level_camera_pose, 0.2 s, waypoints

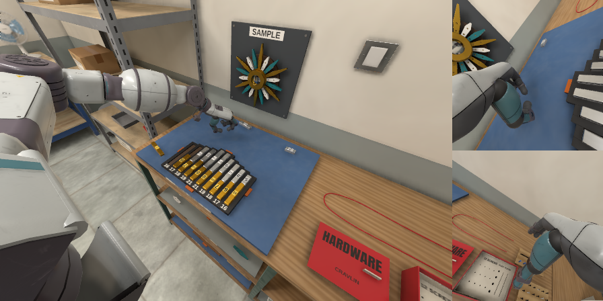R 606 300 10, 0 100 0, 63 0 78, 119, tips 21 -14 152, 30 130 154, 6 130 155. L -7 546 702, 7 99 15, -97 10 -20, 9, tips 24 -37 133, 26 -78 135, 9 -55 92. Base. Head 39 44. Camera 618, 0 70 71, 100 0 0
R651575253500600500563500578119t500500500i500500500m500500500 L498636425507599515403510480009t500500500i500500500m500500500 B500500500 E500500

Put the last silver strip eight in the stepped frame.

R651575252500600500563500578119 L510636436504598518408511462009m499500501
